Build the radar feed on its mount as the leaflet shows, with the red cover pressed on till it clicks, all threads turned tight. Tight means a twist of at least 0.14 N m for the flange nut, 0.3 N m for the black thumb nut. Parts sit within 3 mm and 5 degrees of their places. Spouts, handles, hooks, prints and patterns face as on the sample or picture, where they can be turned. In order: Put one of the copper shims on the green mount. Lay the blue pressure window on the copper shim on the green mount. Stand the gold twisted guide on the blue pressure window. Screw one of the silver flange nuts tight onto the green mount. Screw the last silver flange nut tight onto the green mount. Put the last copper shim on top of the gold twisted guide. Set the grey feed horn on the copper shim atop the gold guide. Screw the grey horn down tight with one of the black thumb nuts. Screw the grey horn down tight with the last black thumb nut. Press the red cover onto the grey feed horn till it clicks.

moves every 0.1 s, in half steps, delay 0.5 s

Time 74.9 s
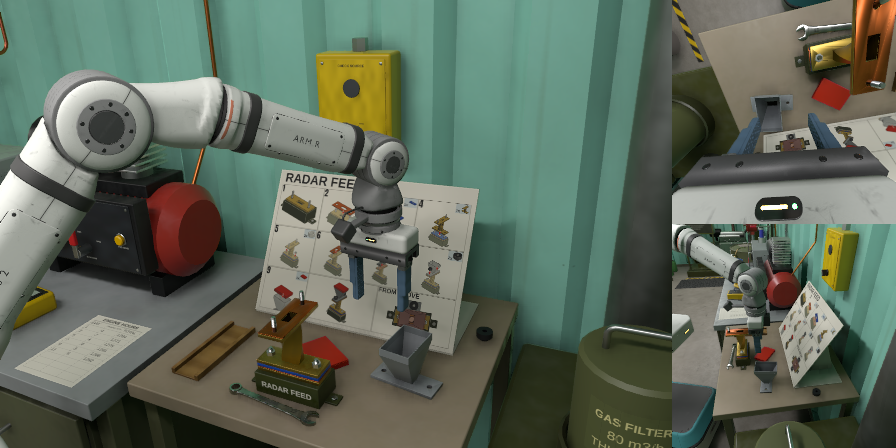C523 R514617447499600500416499555068e435529402

hold
R496522498
R496542498
R496548498
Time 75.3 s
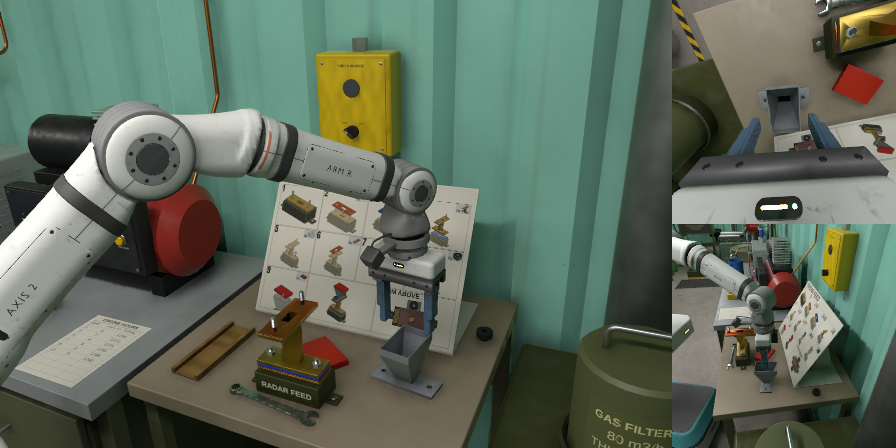C523 R522628448500600500418500557068e444539405

R498540499500502500473
R500524500
hold
hold
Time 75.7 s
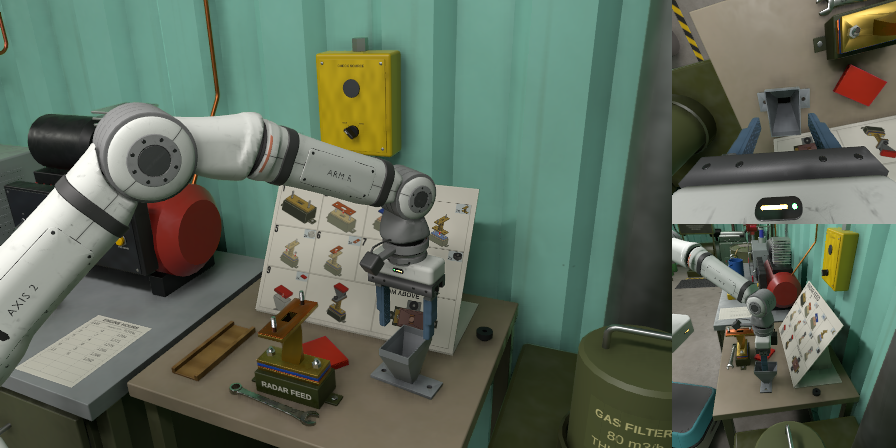C523 R521631447500600500418500557068e445539405

hold
hold
R497494501
R494470499501504498500
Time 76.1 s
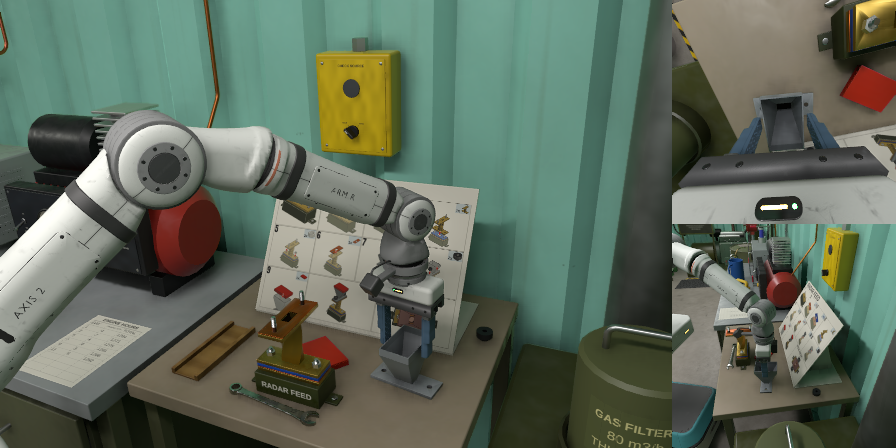C523 R521638447500600500418500557060e446542406

R486444497501514498500
R464426495500534500500
R446420494501554503500
R437422491501564503500
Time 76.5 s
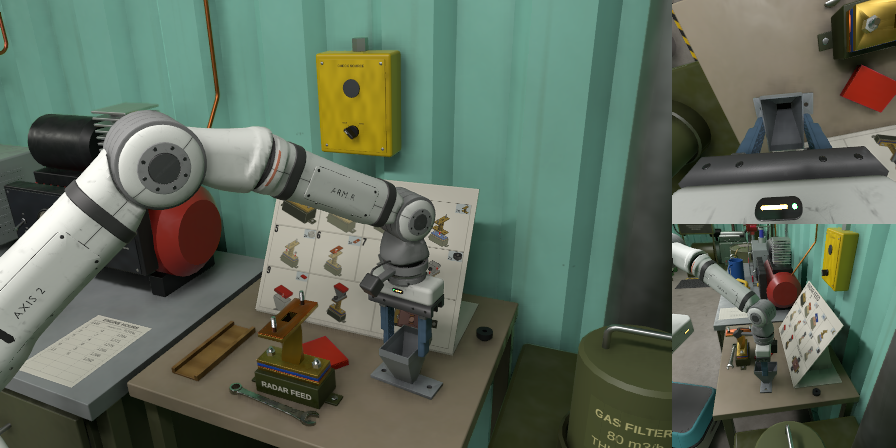C523 R521638447500600500418500557053e446542406

R433426489500568500500
R432430491500570500500
R432430491501570503500
R433432489501570503500
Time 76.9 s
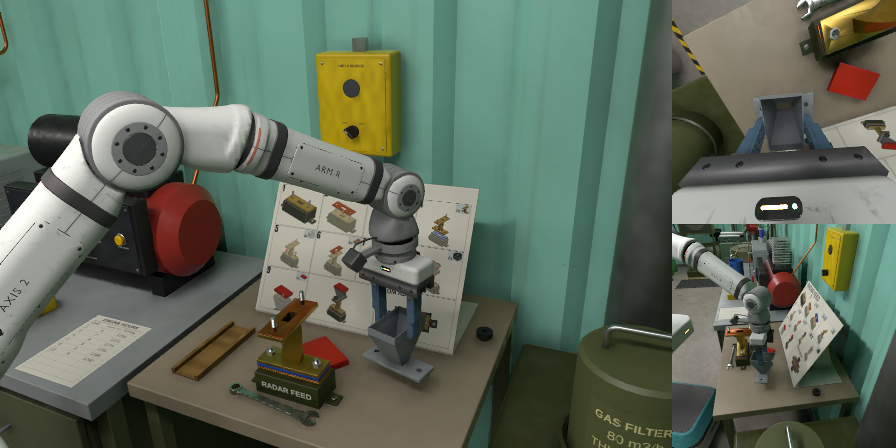C523 R516626447500600500430500571053e441536404

R432432491499568502500
R430430490499568502500
R435434490502566501500
R451460494502552501500
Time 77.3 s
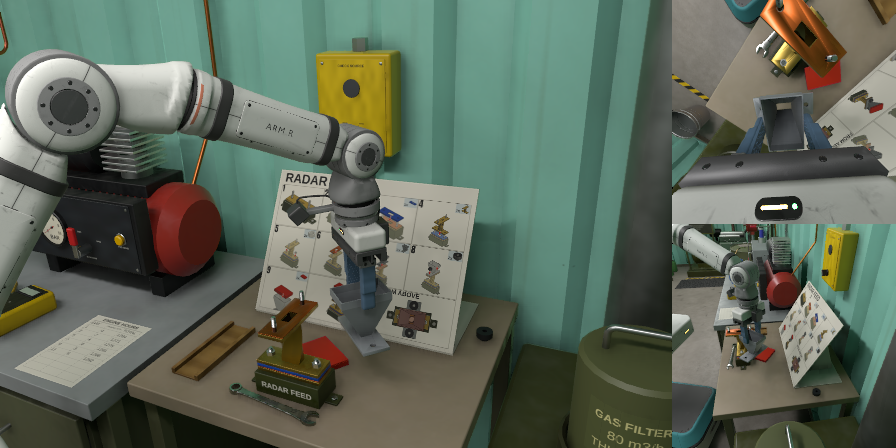C523 R502610445501600500473500596053e428523399

R468488496500534500500
R488502498499516502500
hold
hold
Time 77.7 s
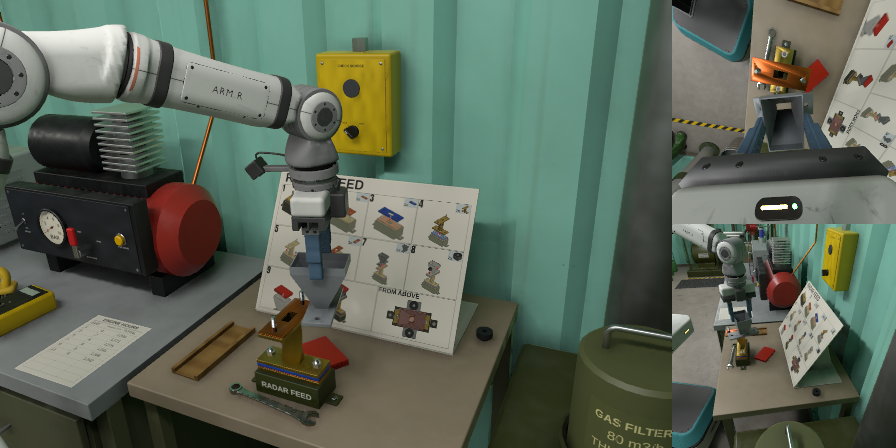C523 R487596443500600500524500597053e414515393

hold
R486504506
R473510513
R469512515
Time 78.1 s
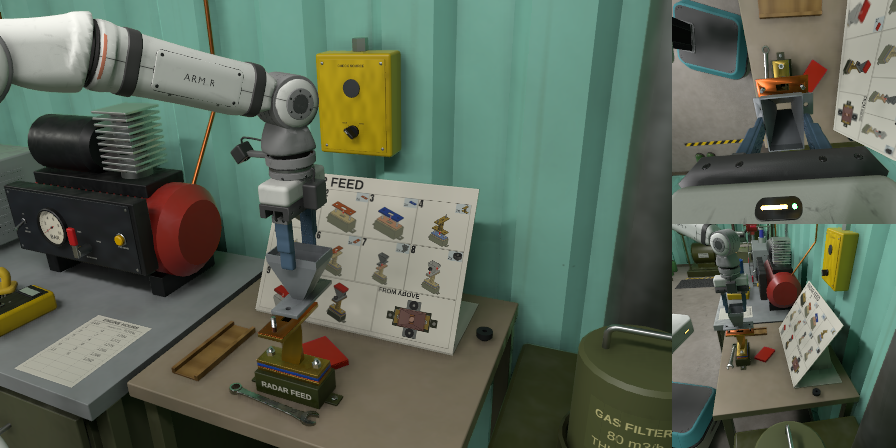C523 R481593442500600500544500590053e408512389

R476512512500502500500
R485514508
R494514503
R500518500
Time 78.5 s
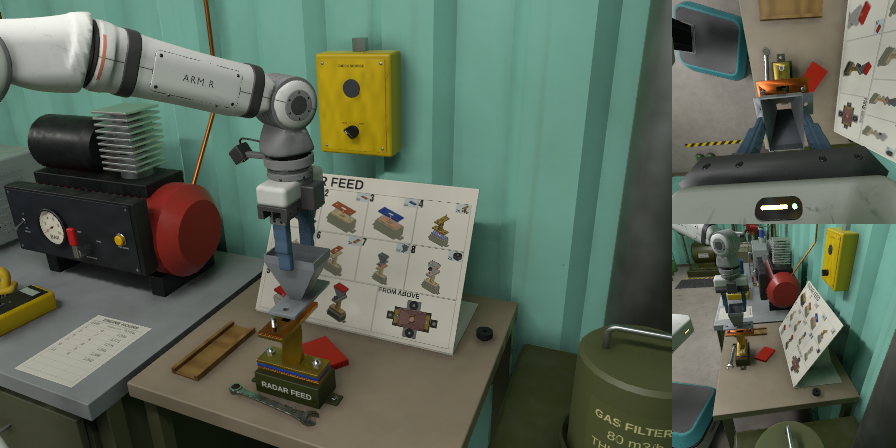C523 R479594443500600500544500590053e407511389

R500520500
R500524500
R500524500
R501516498
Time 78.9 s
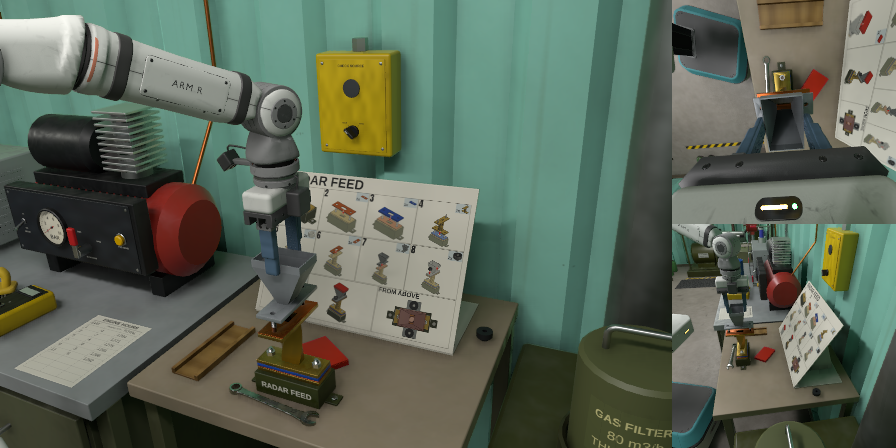C523 R475597445500600500544500590053e405511390

hold
R500502500
hold
R500502500501500498515
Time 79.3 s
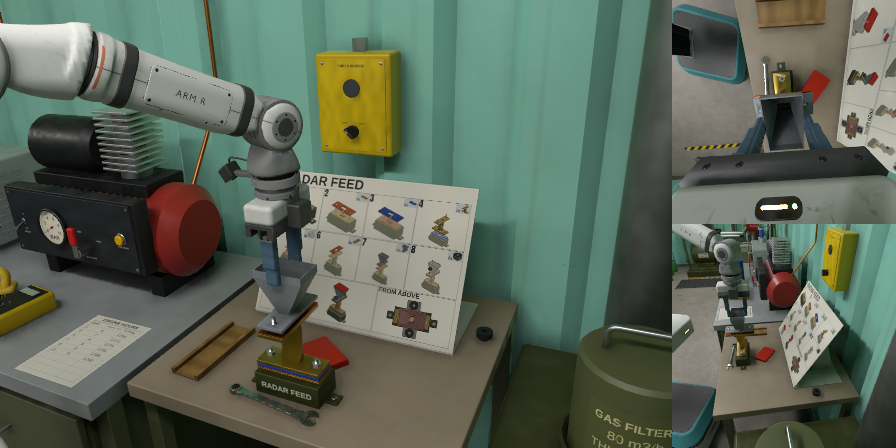C523 R475602445500600500544500590053e406511390

hold
hold
R500502500502500501500
hold
hold
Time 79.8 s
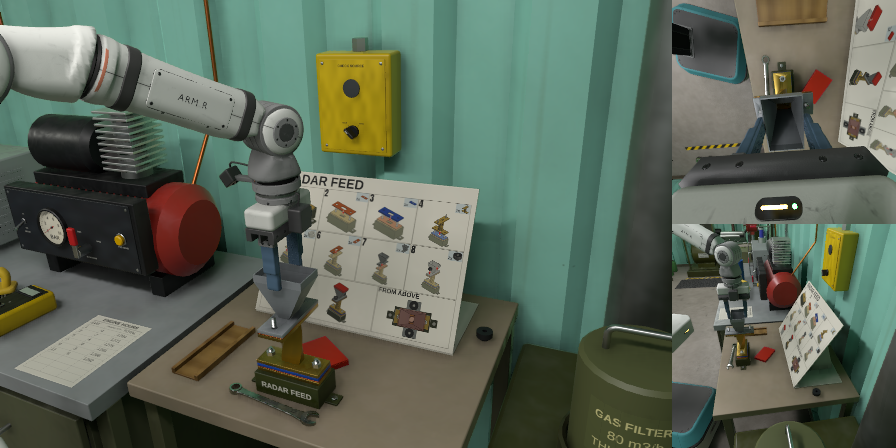C523 R475603445500600500544500590053e407512391

R500494500
R500472500
R499448506501498498500
R488446532500488496500
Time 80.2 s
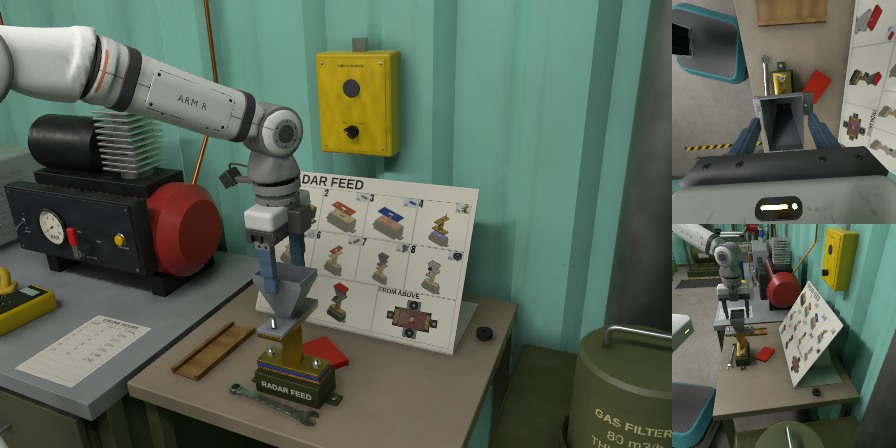C523 R475603445500600500544500590068e407512391

R478462563500476491476
R470488590500466487500
R466510602502460483500
R464520610502458483500
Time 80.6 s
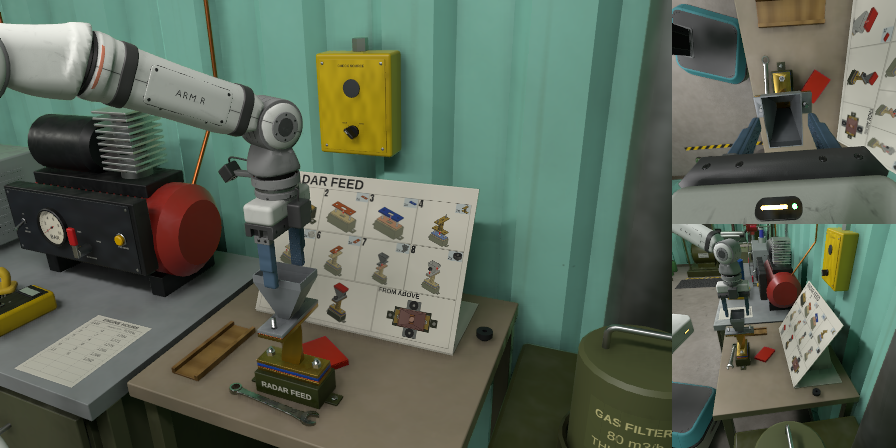C523 R475599445500600500544500590068e406511390

R463520612502458483500
R463520612502458483500
R463520612505456482500
R463520612505456482500
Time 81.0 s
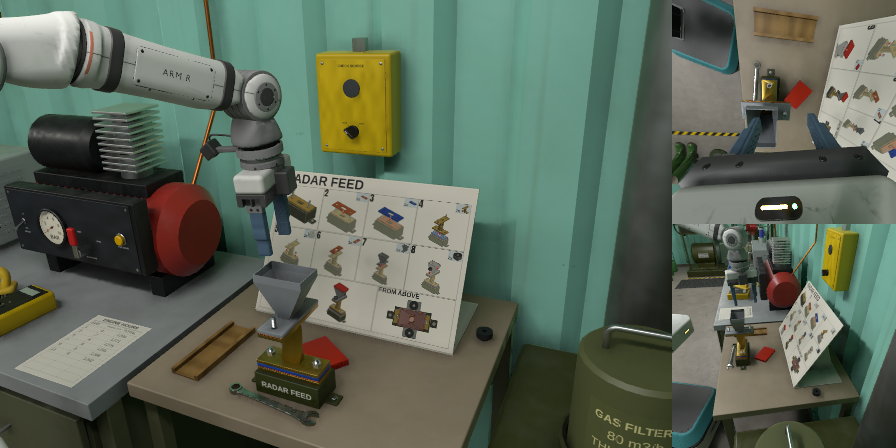C523 R470593460508600501526497597062e403511393

R463518612502458483500
R463518612502458483500
R463520612504458484500
R463520612504458484500
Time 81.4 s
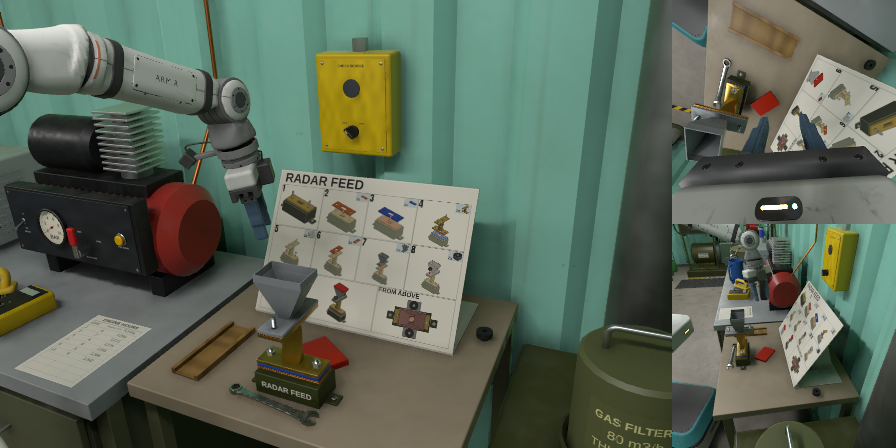C523 R462598484519598507494494600044e402514403

R464520610504460484500
R471532598503466486500
R482544581503476490500
R497560562503488495500
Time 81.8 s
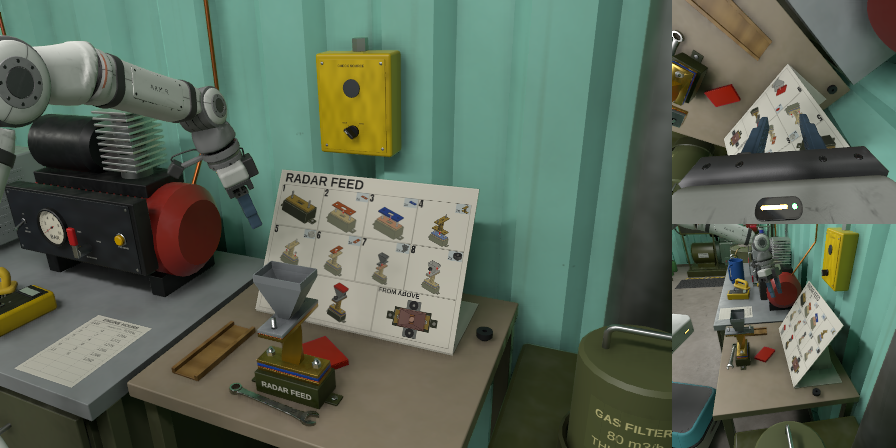C523 R454602508528595516462495592044e401520416

R510570546501496498500
R513576539
R512576538
R510572537
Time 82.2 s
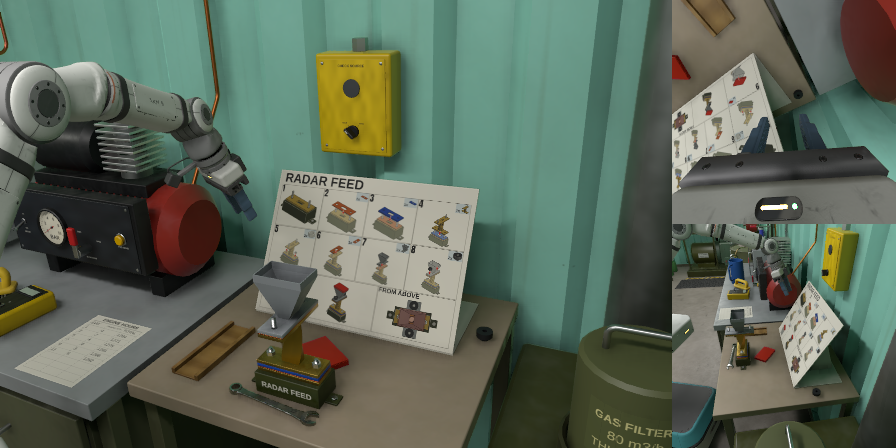C523 R447608530532591525438500579044e400528429

R512564533
R512560529
R511558526
R509554525
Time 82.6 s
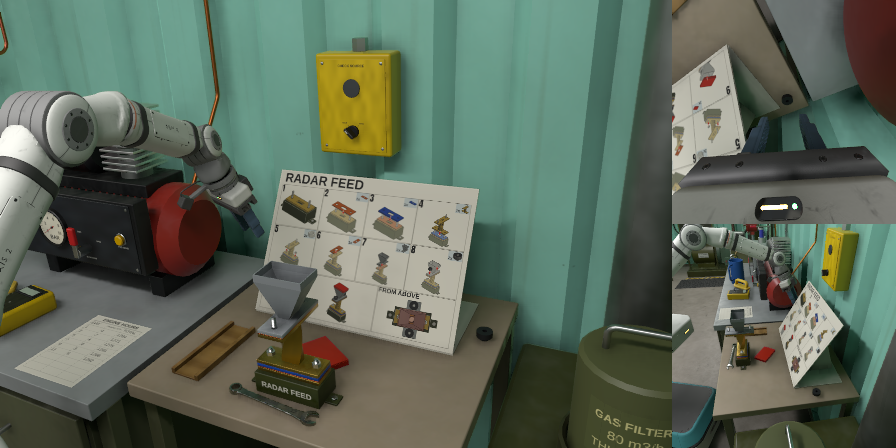C523 R449623540532591527436500577044e402538440

R508546523
R507526513
R503508504
hold
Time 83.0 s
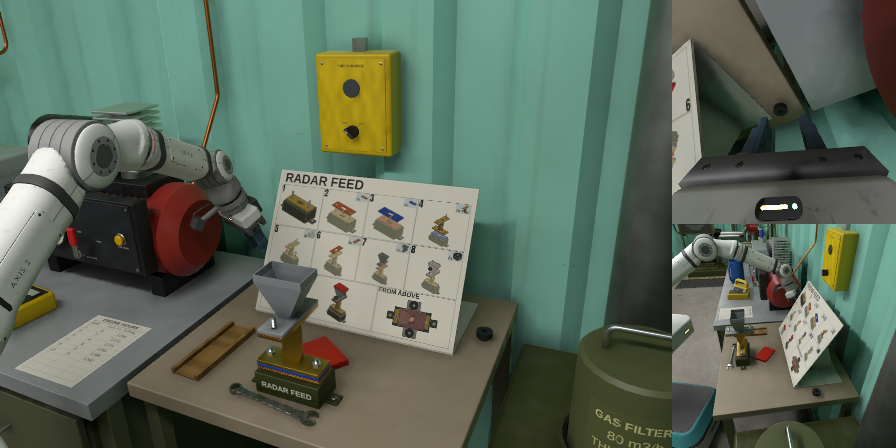C523 R451637547532591527436500577044e405550448

hold
R512510499
R524520497
R528526499
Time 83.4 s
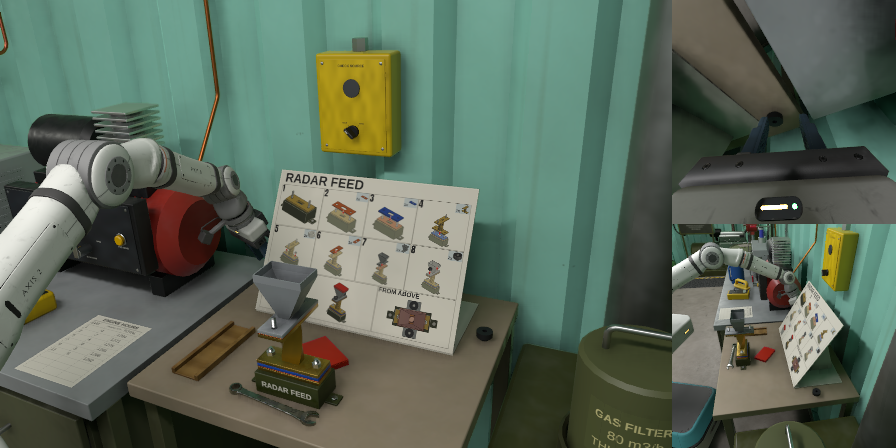C523 R453645551532591527436500577044e406558453

R526522502
R520520504
R517518507501500498474
R509512505
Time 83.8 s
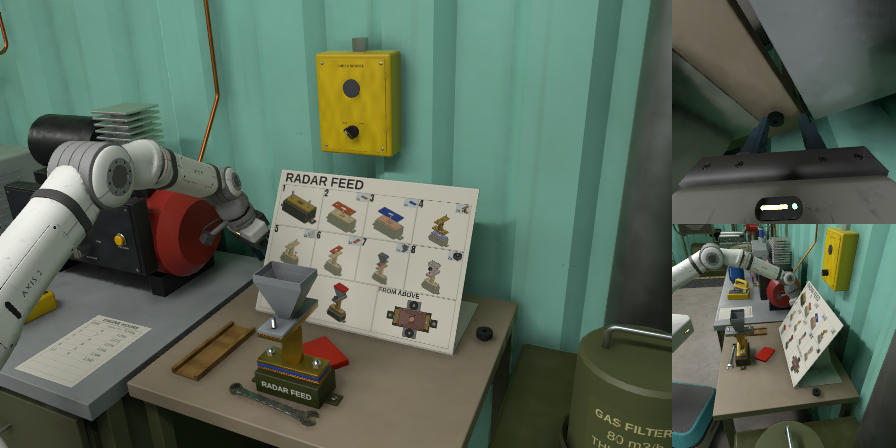C523 R454647551532591527436500577044e407559453

hold
hold
hold
R500498500
